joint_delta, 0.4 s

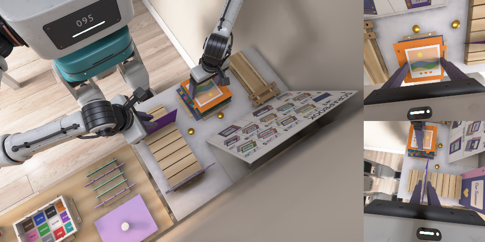R joints 86 28 -75 102 98 -79 -13, 427 15 166, -3 43 -90, 100 -5 -6, 17. L joints 95 63 -100 119 89 -85 53, 394 273 68, 0 0 -100, -5 -100 0, 107. Torso joints 282. Base. Camera 664 -62 859, -25 22 -94, 57 82 4

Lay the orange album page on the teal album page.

R465507480513465531495500 L513497464498494525500515 T498 B500500500
